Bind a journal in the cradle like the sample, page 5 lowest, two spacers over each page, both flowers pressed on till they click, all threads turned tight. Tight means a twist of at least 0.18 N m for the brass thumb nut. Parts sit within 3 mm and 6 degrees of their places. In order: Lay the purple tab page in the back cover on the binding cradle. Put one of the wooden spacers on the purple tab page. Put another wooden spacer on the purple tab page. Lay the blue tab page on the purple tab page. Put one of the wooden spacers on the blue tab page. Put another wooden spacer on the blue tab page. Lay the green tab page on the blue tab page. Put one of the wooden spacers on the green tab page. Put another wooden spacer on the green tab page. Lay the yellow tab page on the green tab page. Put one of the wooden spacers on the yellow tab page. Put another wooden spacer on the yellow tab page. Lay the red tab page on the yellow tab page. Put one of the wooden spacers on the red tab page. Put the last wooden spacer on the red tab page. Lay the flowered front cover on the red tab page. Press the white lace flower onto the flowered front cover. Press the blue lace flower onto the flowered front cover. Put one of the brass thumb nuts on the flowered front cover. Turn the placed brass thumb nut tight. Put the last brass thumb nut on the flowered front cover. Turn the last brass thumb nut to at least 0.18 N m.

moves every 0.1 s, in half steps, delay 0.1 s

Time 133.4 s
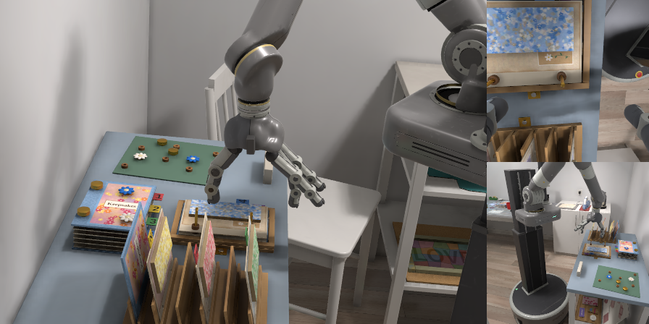C526 R520678584509600500599491490128t500422676i530625657m500573678r470624657e558538637

R497460475499498496500t500507500m500488500
R495470468499498496500t500507500m500487500
R494476460499498494500t500507500m500488500
R493482456499498494500t500508500m500488500
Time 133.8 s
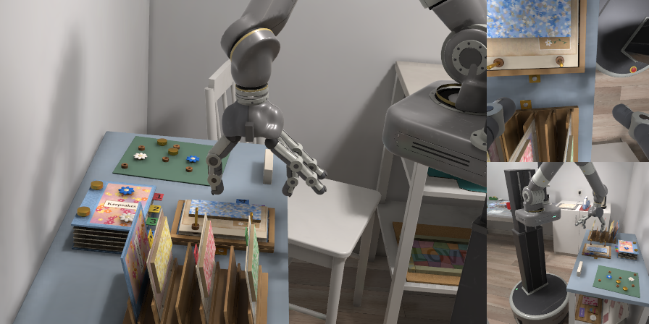C526 R519671578511599499599489491108t500429676i530625657m500560678r470624657e559537636

R494488454499498494500t500508500m500488500
R494490454499498494500t500509500m500488500
R491490455499498496500t500510500m500488500
R491490455499498496500t500510500m500488500
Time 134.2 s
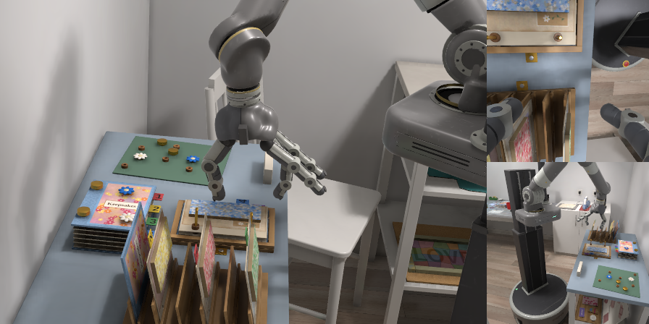C526 R518668566517599499598483493083t500439676i530625657m500545678r470624657e554540630

R494488454499498494500t500510500m500488500
R494488454499498494500t500509500m500488500
R494490454499498496500t500510500m500488500
R494490454499498496500t500511500m500488500
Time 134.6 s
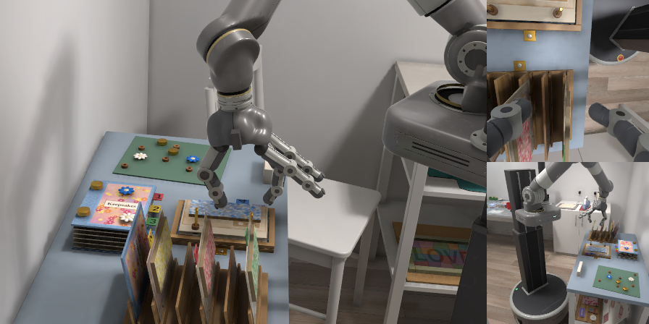C526 R516665556521598499598479495058t500449676i530625657m500531678r470624657e549544624

R494490454499498494500t500512500m500495500
R494490454499498494500t500512500m500495500
R494488454499498496500t500512500m500497500
R494488454499500496500t500513500
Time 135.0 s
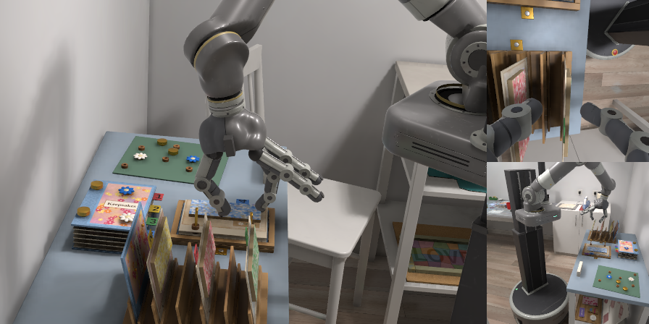C526 R515663545525597499597475496038t500462676i530625657m500523678r470624657e545548617

R493490456499500494500t500513499
R495492458499498496500t500502499m500496499
R496492464499498496500t500503499i500497503m500492498r500495504
R498494479t500502500i500500499m500499500r500501500
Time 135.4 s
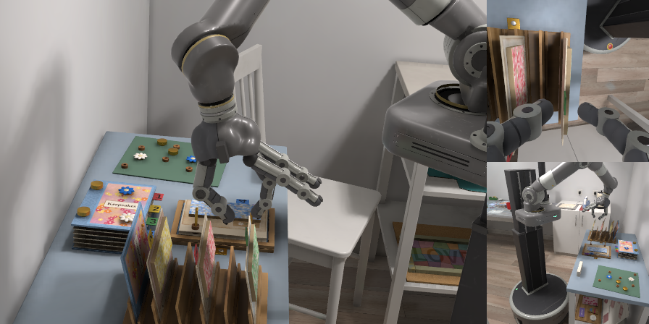C526 R514661537529596499596471497027t500471676i530625657m500521678r470624657e543551612

R499498496t500504499i500499501m500498499r500499501
Rt500502500i500502498m500504501r500502498
Rm500502500
R500502498t500502501m500503501
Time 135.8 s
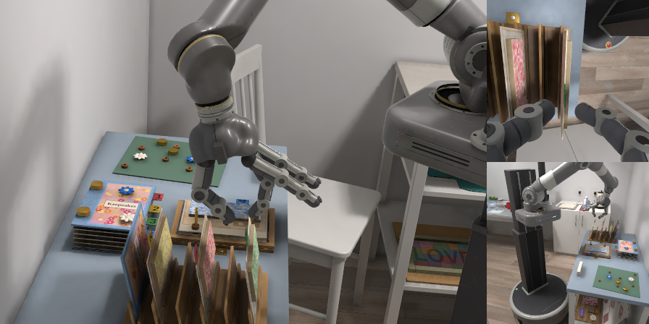C526 R514661535530596499595470497023t500473675i530625657m500519677r470623658e542552610

R502512498t500502499i500501499m500497499r500501500
R506526501t500508497i500499501m500487495r500497503
R508534502t500515495i500495504m500477491r500493506
R508536500t500500501i500503497m500501501r500499500
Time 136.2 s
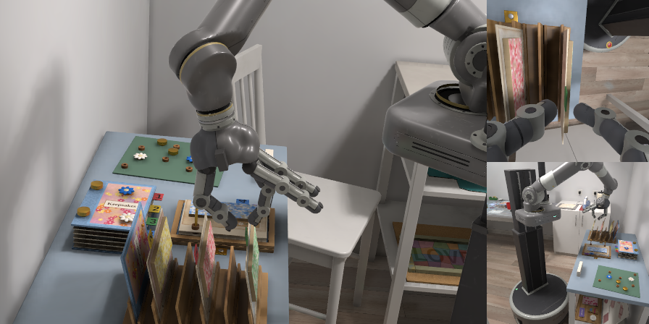C526 R515666535530595499595470497006t500479673i530620661m500509673r470622659e540554610

R508534500t500497503m500512505r500503497
R506528499t500494503m500517506r500505496
R504514501m500510503
Rm500504501
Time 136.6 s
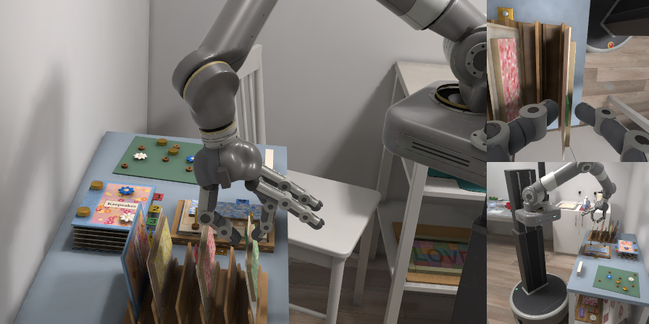C526 R516672535530595499595470497020t500477676i530624657m500521678r470625657e539556610

Rm500501500
R500500500t500504500m500495500
Rt500505500
Rm500495500
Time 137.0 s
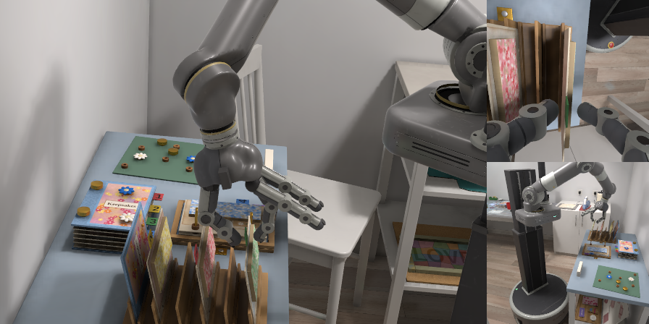C526 R516672535530596499595470497016t500479676i530625657m500519678r470625657e539556610

Rt500505500m500494500
Rt500505500m500494500
Rt500505500m500494500
Rt500505500m500494500
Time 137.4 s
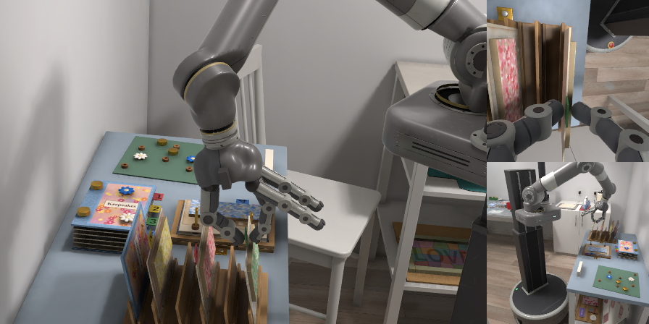C526 R516672535530596499595470497006t500484676i530625657m500513678r470625657e539556610

Rt500505500m500494500
Rt500505500
Rt500504498i500499501m500492496r500499501
Rt500514492i500494505m500476486r500494505
Rt500524486i500493506m500462475r500493506
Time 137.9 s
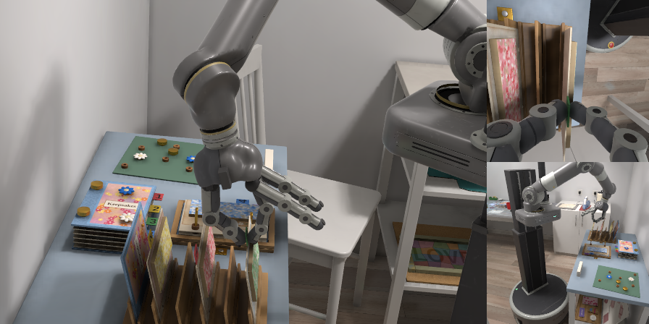C526 R516671535530596499595470497000t500488676i530624657m500509679r470624657e539556610

Rt500526485i500492506m500460473r500493506
R500496500i500492506r500492506
R496480501i500492506r500492506
R491460502i500492505r500492506
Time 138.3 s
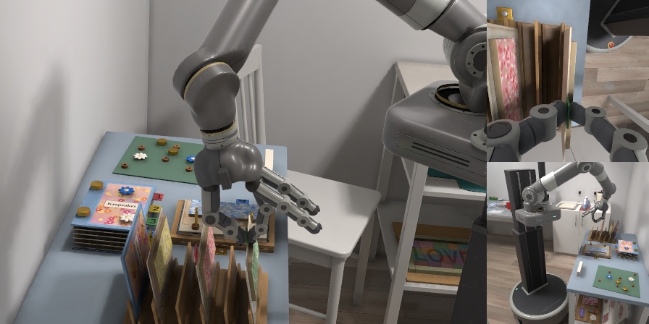C526 R516671535530595499595470497000t500489675i530616664m500507677r470617664e539556610

R487434505498500500500i500492505r500492505
R483416511496500501500i500492505r500492505
R482416535485504501500i500492505r500493504
R487426561473506500500i500492505r500493504
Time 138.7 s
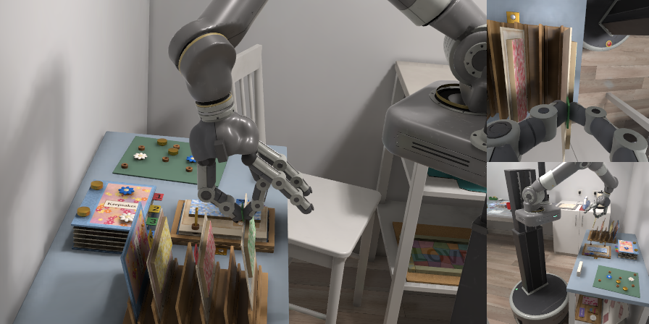C526 R513655537529596496596471498000t500489675i530605671m500507677r470606671e545547616

R489442577470510497500t500525486i500492504r500494503
R491460580468514495500
R492476576469518491500r500496502e536498606
R493490580472524486500i500497501r500496501
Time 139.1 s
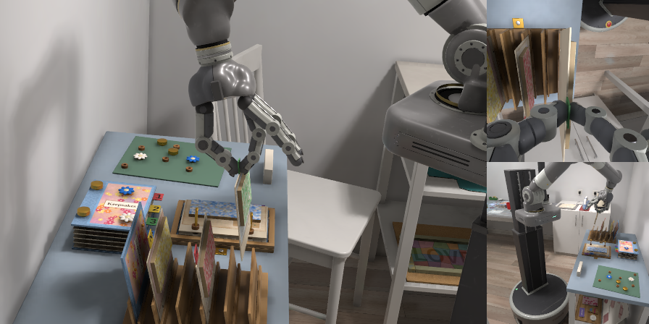C526 R510645551529592475595470497000t500489675i530597675m500507677r470600674e552543635

R495502581474530480500
R496514575478532477500r500497501
R497520569481532473500e513550581
R496522565484534472500e514554577
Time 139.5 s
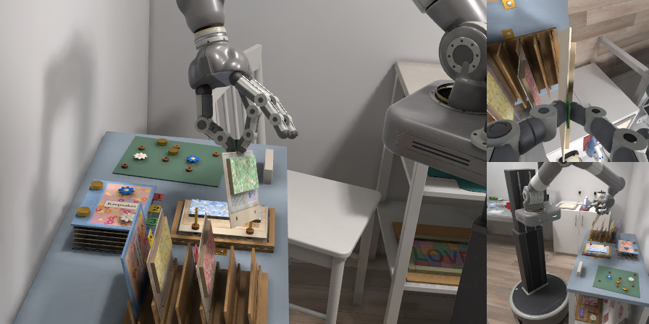C526 R509645569532580449587453482000t500489675i530594676m500507677r470595676e559551661

R496524565485534474500
R498526565485534474500
R498526563485534474500
R496524565483532474500
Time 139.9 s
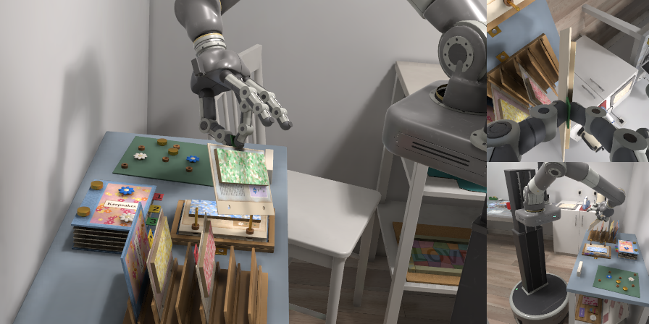C526 R508649582532567433571436469000t500489675i530594676m500507677r470595676e563558672

R498524565483532474500
R500524564485534474500
R500526564485534474500
R498526563485534474500
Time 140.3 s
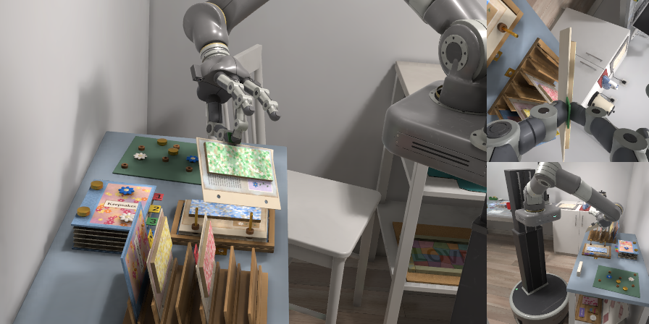C526 R508655598523551417544418462000t500489675i530594676m500507677r470595676e572570687

R498526563485534474500
R500524564485534474500
R501528562485532474500
R500542557485530476500
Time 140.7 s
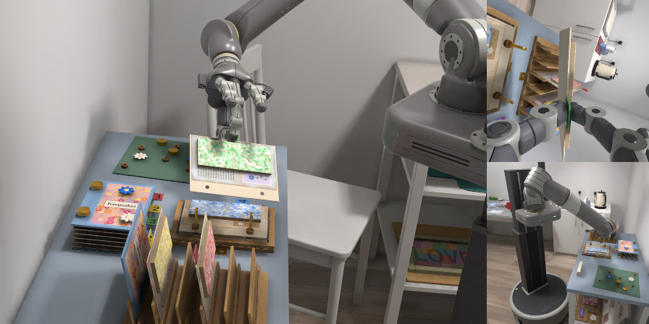C526 R507660612508537408516408464000t500489675i530594676m500507677r470595676e581579695

R500552545488526481500
R501554525494514489500e502536511
R500546508
R498526500
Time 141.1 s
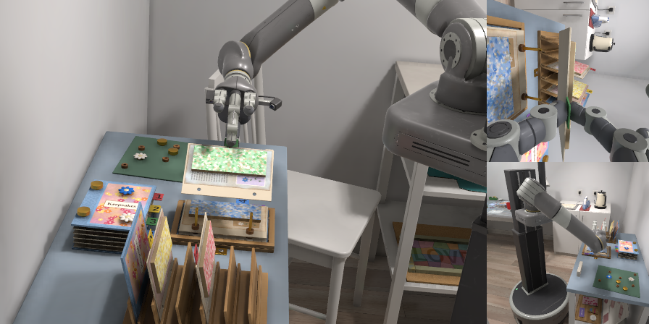C526 R507670620498530405499404470000t500489675i530594676m500507677r470595676e583587699

hold
R502500500500502500500
hold
hold
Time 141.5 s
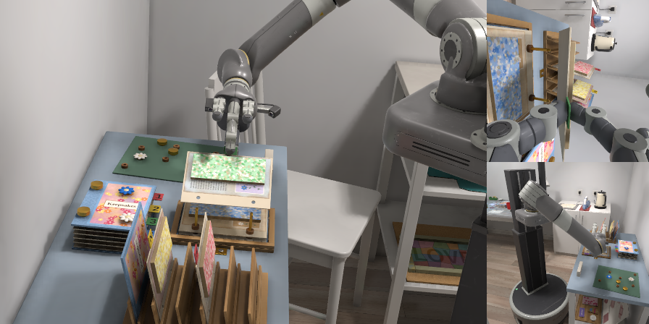C526 R507674620498530404499404470000t500489675i530594676m500507677r470595676e582589699

R500512500
R498524498
R498524498
R500518500502500500500
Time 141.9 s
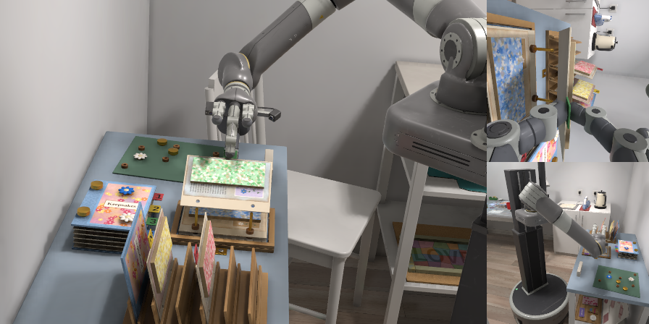C526 R506677619498530405499404470000t500489675i530594676m500507677r470595676e581592699

R500516500506500499500
R500514500508500500500
R500514500506500499500
R500512500506500499500
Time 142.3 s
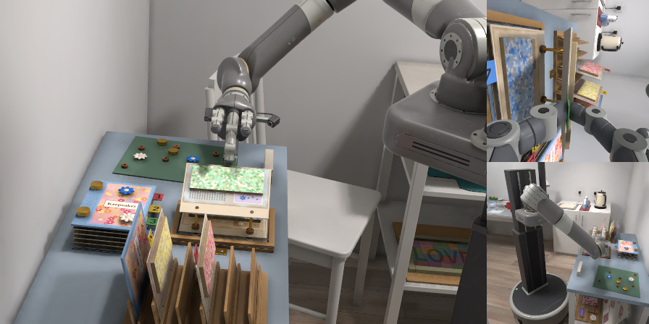C526 R506681619498533406499406467000t500489675i530594676m500507677r470595676e580591698

R500508500
hold
hold
hold
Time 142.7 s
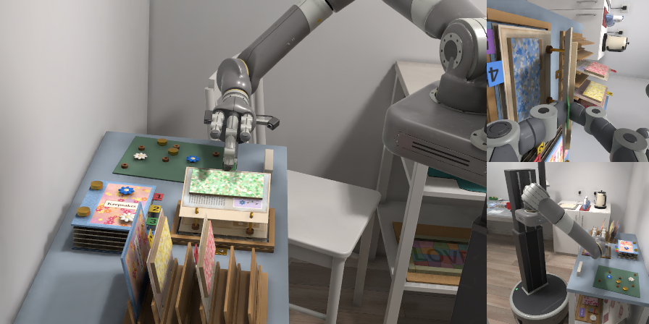C526 R506682619498535406498406465000t500489675i530594676m500507677r470595676e580591698

R500508500512500501500
R500516498522500501500
R501518496527500500500
R500518498525500499500t500520490m500469482
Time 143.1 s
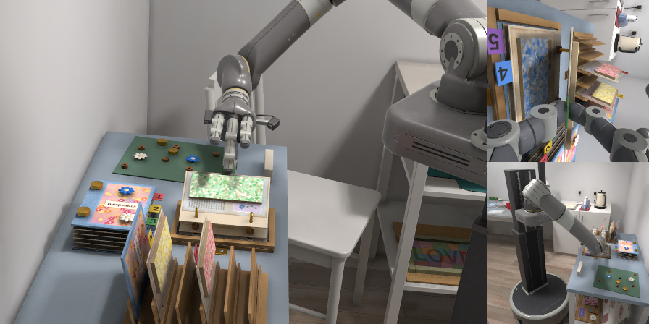C526 R507685619498547412499412453000t500489675i530594676m500507677r470595676e578585696

R500516502523500499500t500507497m500489495
R501514506521500498500t500499500m500501500
R501514506518500500500t500498499m500502500
R501516506516500500500t500501499m500499500
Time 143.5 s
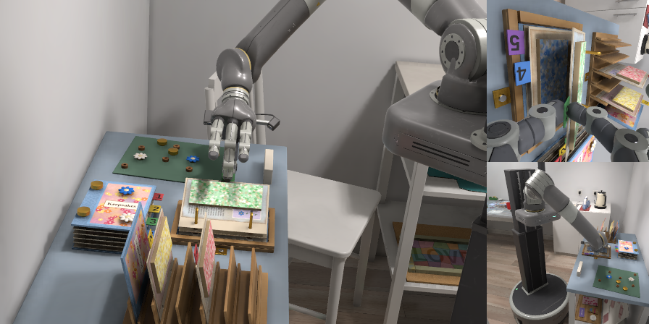C526 R507689620498560420498420440000t500486676i530594676m500509678r470595676e575577692

R500518508516498500500t500501499m500500499
R501518506516498500500t500497499i500502499m500504499r500502499
R501518506516500500500t500491500i500515492m500511500r500515492
R501516504516500500500t500494500i500517491m500508500r500517491
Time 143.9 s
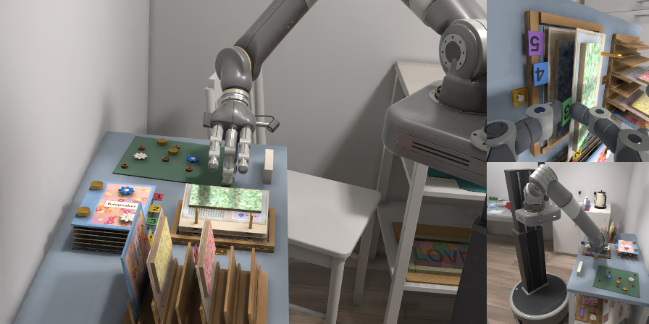C526 R507694622499569428498428431008t500483675i530598675m500514677r470598675e572573688

R499512504516500500500t500490500i500517490m500510500r500517490
R499508504516500500500t500494500i500515490m500505500r500515489
R501500506510500500500t500496500i500513490r500513490
R500492508i500510492m500500501r500510492
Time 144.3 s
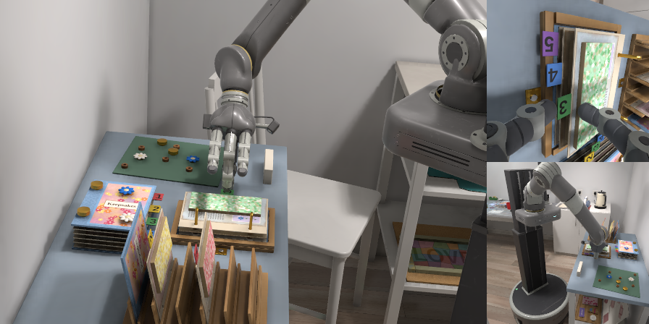C526 R506696622499576435498435424025t500474675i530616664m500522677r470616664e569568684

R498476508504500501500i500506495
R496462507506500499500t500502500r500503498
R494464509511500498500
R489476512515500499500
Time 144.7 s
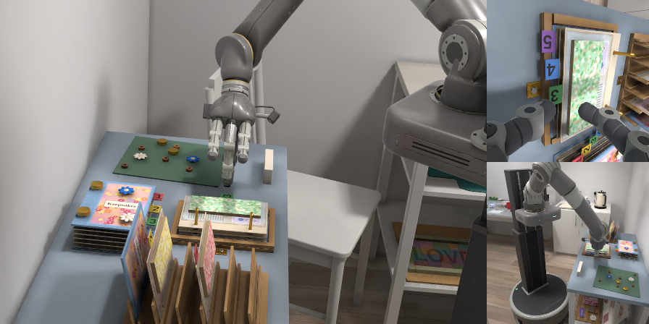C526 R506689625499580439498439420024t500475675i530624657m500522678r470625657e571560680

R492488508
hold
hold
Rt500499501m500501500
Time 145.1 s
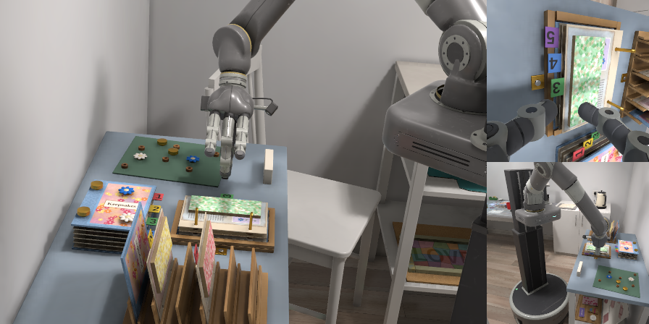C526 R505688626499582443498443418023t500476675i530624657m500522678r470625657e570557678

Rt500490504m500510503
R500500500t500468508m500532506
Rt500446504m500549503
Rt500444498m500557497
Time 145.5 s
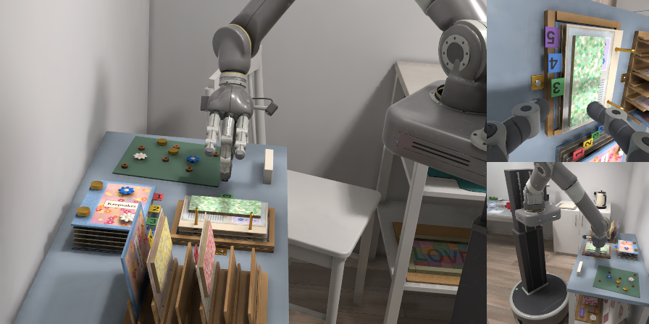C526 R505688626499582443498443418075t500451683i530624657m500549684r470625657e570557678

Rt500456493m500541494
Rt500476493
Rt500488495
Rt500495498
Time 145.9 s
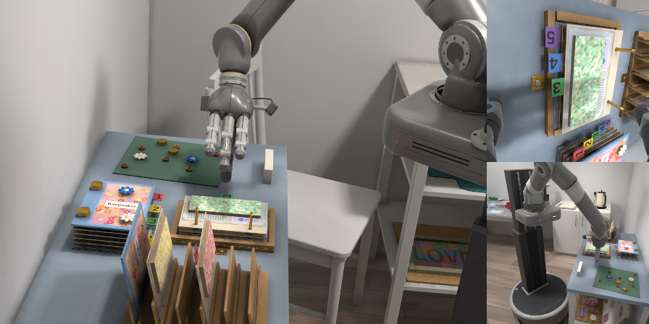C526 R505688626499582443498443418152t500410677i530624657m500589679r470625657e570557678

R500500502502498500500t500501499m500497499
R494504511506494501500t500511500m500489500
R488506518507488504500m500489500
R485508523509484504500t500510499m500489499
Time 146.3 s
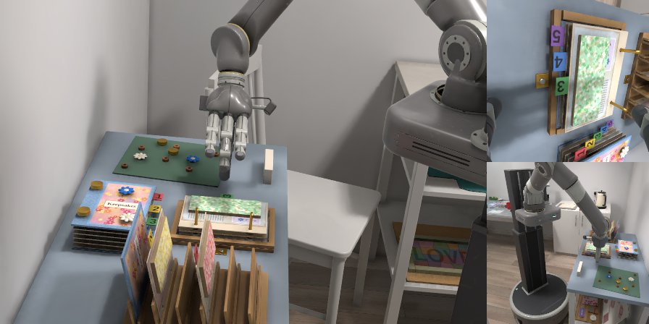C526 R504688628500583445501445417144t500415677i530624657m500582679r470625657e569557677

R484508527511482505500t500508499m500490499
R482508525513482505500t500507499m500489499
R484510525511484505500t500506500m500488500
R482508525511482505500t500507500m500487500
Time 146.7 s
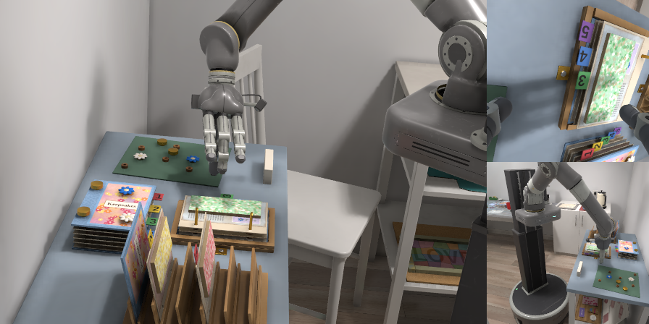C526 R500690634504588452515452413121t500425676i530624657m500569678r470625657e566558675

R484508527511482505500t500507500m500487501
R484508527513484505500t500508499m500487500
R484510525513484505500t500508500m500488500
R484508525511482505500t500509500m500488496
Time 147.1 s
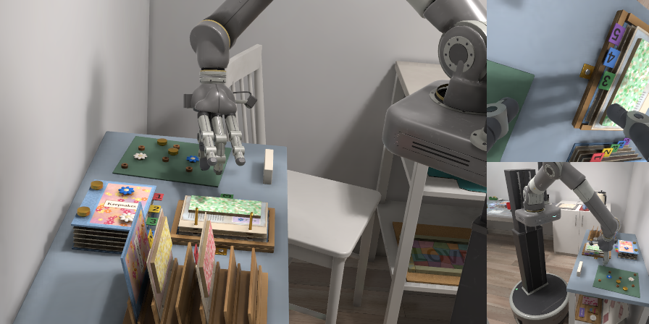C526 R496693640507592462530462412095t500434676i530624657m500552678r470625657e561559671

R484508525511482505500t500509500m500488490
R484508527511482505500t500510500m500487484
R482510525511482505500t500510500m500488486
R484510525513484505500t500510500m500489491
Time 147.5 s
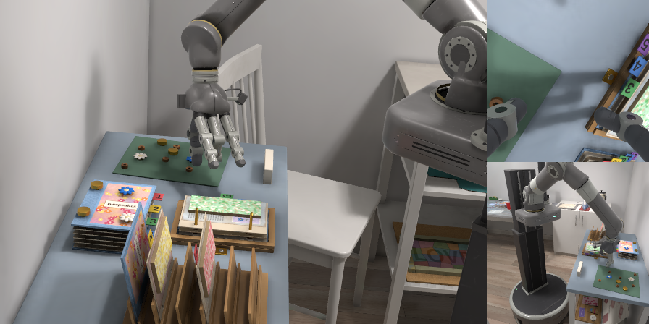C526 R492695646508595471543470415068t500444676i530624657m500535663r470625657e558561669

R484510525513484505500t500511496m500490497
R484508525511482505500t500512490m500494499
R484508525511482505500t500512486m500495500
R484508525511484505500t500512485m500496500
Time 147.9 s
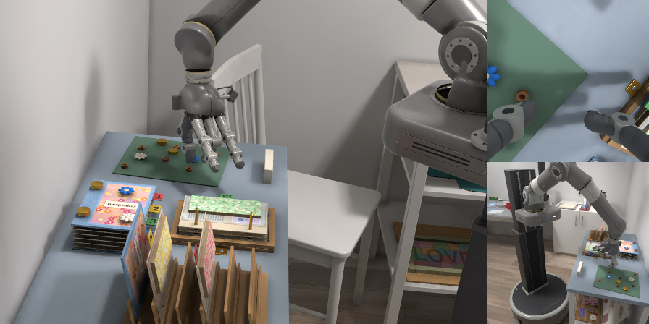C526 R489697652508598481556479420045t500458668i530624657m500526660r470625657e555562667

R484510525513484505500t500511490
R484510527513482505500t500508495
R484508525511482505500t500506499
R487508524511484505500t500505500
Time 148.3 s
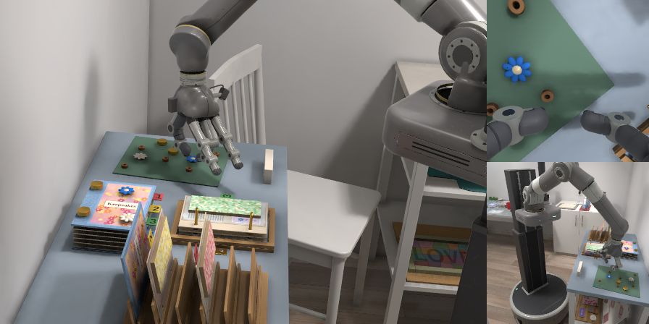C526 R485699658507599490567488426031t500469657i530624657m500523660r470625657e553563665

R487506520509486504500
R492504510505492503500t500505499i500498501m500495498r500499501
Rt500503500i500500499m500499500r500500499
R502500500t500503499i500499501m500494498r500499501
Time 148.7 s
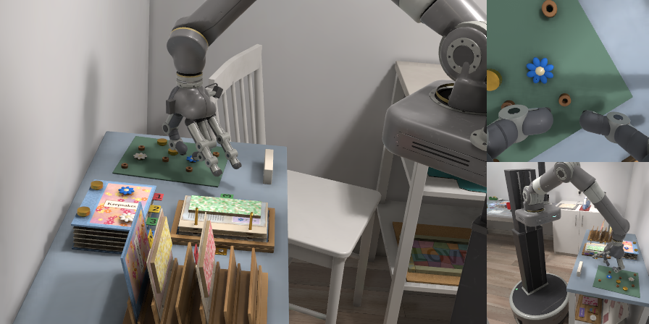C526 R483700661505600495572493431023t500474657i530623658m500521659r470624658e552563663

Rt500507497i500496504m500490495r500496503
R500502500t500501501i500501499m500502501r500504497
R500518500t500500501r500503497
R502534500
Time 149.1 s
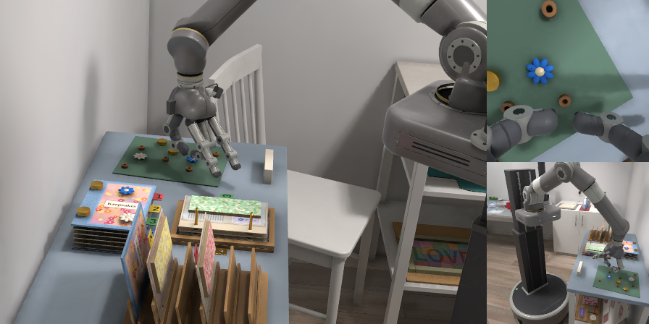C526 R483702661505600495572493430019t500477657i530623658m500519659r470624658e551564664

R502540500
R500536500t500499500
R500522500
hold
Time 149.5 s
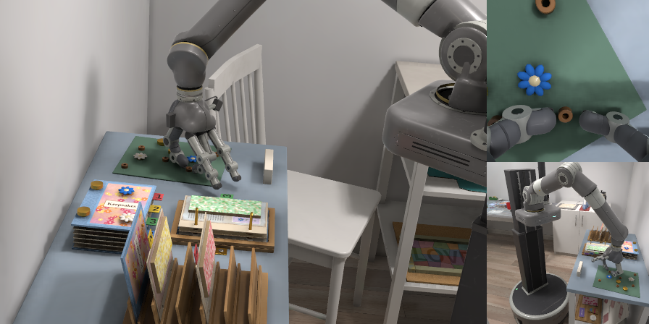C526 R484709661505600495571493430023t500476657i530624657m500522660r470624657e549569664

hold
Rt500504501m500496500
Rt500505501m500495500
Rt500505500m500495500
Rt500504500m500495500
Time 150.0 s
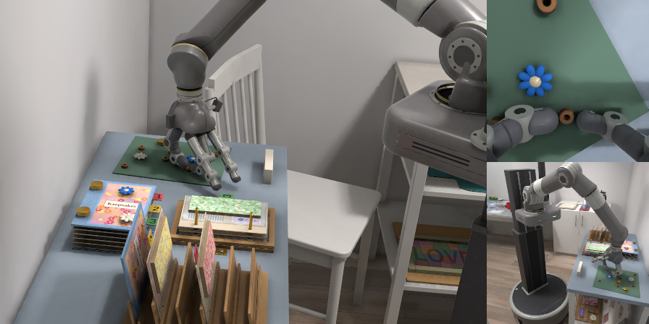C526 R483709662505600495571493430017t500479658i530624657m500519660r470624657e549569664

Rt500503500m500495500
Rt500503500m500495500
Rt500499500m500499500
Rt500500499i500499501m500497498r500498502
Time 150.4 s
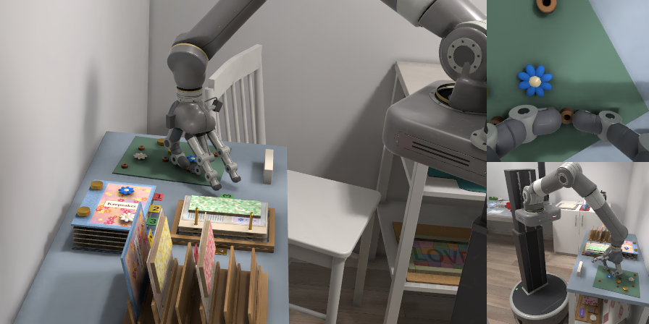C526 R483709662505600495571493430010t500481658i530624657m500515661r470624657e549569664

Rt500502498i500496504m500496497r500493506
Ri500494505
Rt500503499i500492506m500496499r500492506
Ri500492506r500492506
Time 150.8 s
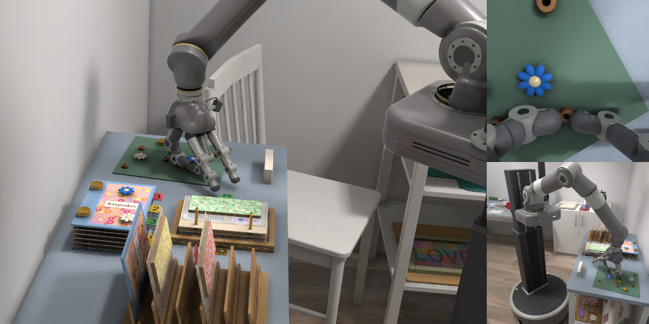C526 R484709661505600495571493430009t500481657i530620660m500513659r470619662e549569664

Ri500492506r500492506
R500500500i500493505r500492505
R500488500i500492505r500492505
R500474498i500492505r500493504
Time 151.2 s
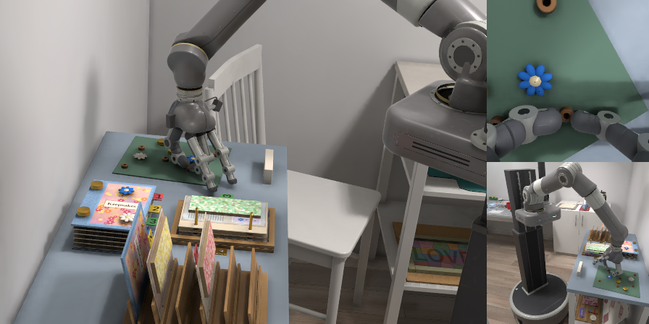C526 R484709661505600495571493430008t500482658i530611667m500513660r470609669e549569664

R501452484t500503499m500495498r500493504e510462484
R505438466498498498500i500495503r500494503
R509448430498494498500t500504498i500495503
R512468400498490498500
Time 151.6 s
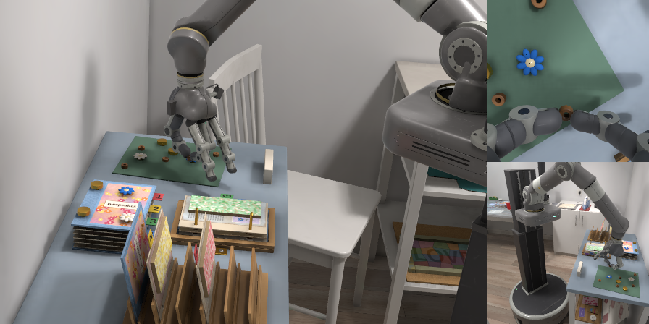C526 R485697653506600495573492432008t500482658i530603672m500513660r470601673e552559659

R513478386498490498500
R513478384498490498500
R515478385497490495500
R515480385497492495500
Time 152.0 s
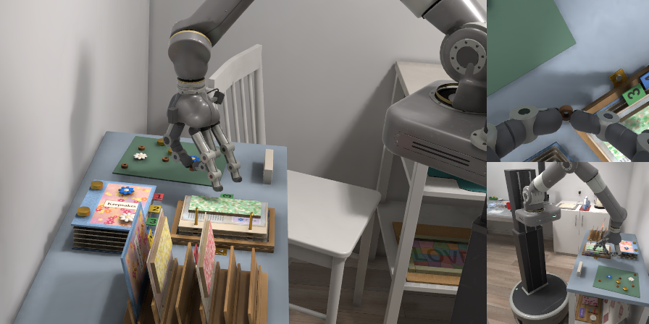C526 R487692631507600494577491437008t500482658i530601673m500513660r470600673e550554651

R515480385497492497500
R515478387497490497500
R514480388497490497500
R513482396498492498500
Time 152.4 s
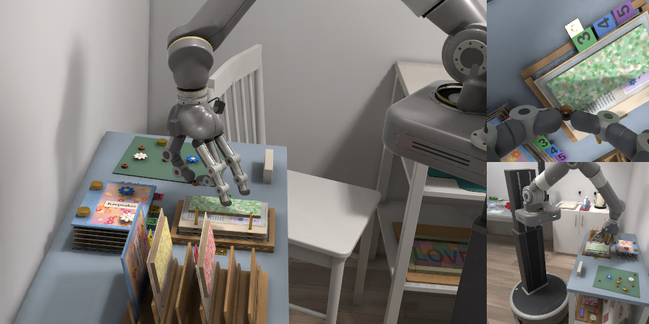C526 R491687602510599493582487444008t500482658i530601673m500513660r470600673e547550638

R509486420498494498500
R506490446498494498500
R503494476
R501498494
